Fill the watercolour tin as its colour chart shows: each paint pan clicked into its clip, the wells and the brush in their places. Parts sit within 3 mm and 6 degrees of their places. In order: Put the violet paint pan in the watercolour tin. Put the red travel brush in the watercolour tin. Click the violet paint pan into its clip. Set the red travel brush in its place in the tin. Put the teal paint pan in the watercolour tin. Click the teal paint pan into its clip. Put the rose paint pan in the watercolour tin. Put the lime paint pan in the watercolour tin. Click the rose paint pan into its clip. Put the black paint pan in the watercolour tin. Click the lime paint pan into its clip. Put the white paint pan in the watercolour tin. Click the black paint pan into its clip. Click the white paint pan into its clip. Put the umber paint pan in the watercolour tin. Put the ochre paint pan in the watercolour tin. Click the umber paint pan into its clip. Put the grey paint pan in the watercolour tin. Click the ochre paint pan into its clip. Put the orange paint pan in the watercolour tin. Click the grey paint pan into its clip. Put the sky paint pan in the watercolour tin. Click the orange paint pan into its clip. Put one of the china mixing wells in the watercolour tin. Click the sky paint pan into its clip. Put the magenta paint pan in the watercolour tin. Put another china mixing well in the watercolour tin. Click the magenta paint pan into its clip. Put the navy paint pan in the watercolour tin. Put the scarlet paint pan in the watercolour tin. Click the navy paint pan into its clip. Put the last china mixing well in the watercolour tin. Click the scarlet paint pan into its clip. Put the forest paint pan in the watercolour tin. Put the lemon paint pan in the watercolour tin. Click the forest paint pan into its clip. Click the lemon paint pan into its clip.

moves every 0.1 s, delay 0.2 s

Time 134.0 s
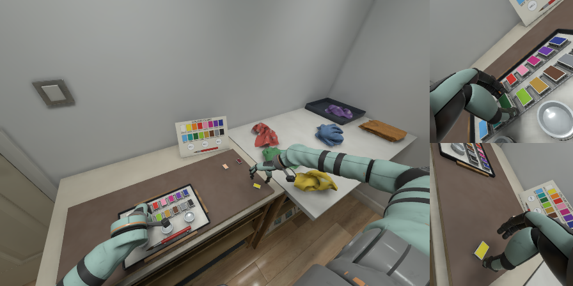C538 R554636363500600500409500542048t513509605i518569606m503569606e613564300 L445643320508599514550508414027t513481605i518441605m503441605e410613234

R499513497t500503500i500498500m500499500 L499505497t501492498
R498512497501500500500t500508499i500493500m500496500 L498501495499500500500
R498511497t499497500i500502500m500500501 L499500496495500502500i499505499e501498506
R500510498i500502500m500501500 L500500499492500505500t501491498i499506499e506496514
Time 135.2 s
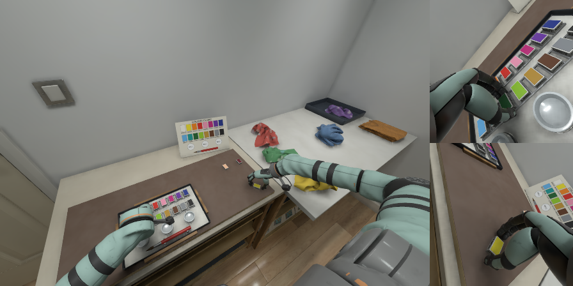C538 R553647362500600500410500543042t513512604i518566605m503567605e612572299 L445646320501600501548500412027t513480604i518441605m503441605e412612238

R499500499t500505500i500495500m500495500 L500500499t500501500i501500500m500500499
Rt500505500i500495500m500495500 Lt500502500i500499500m500499500
Rt500501500i500499500m500499500 Lt500502500i500498500m500497500
Rt501507499i500495499m500498499 Lt500502500i500497500m500497500
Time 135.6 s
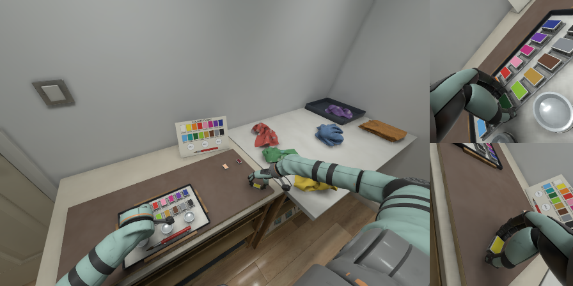C538 R553647362500600500410500543033t513517605i518561605m503562605e612572299 L445647320501600500548500412029t513482604i518440605m503441604e412612238

R499497498t501517495i500489497m500495498 L500496499t500502500i500497500m500497500
R491489496500501500500t502526491i499483495m500491497 L499489499t500502500m500499500
R480481493500502500500t502524492 L498484500501500501500t500502500m500499501
R467481490500504501500t502521494 L494488507507500504500
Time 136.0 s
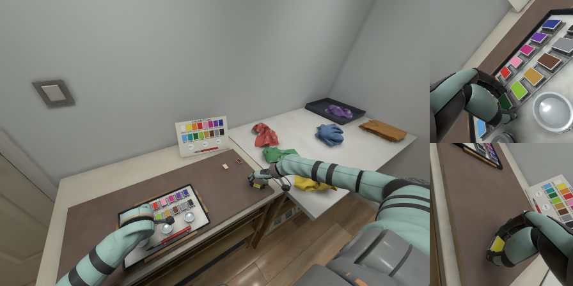C538 R553647362500600500410500543026t513521604i518559605m503560605e612571300 L445646320501600500548500412034t513484604i518437605m503437604e412612238

R456484486499507502500t502519494i500485496m500492498e493500510 L490495514511499507500m500499501
R450487485499507502500t502517495i500487497m500494499 L492504510508499506500
R449489484499507502500t501514496i500490498m500496499 L497511503i500499500
R449491484499508502500t501511497i500492498 L499509499
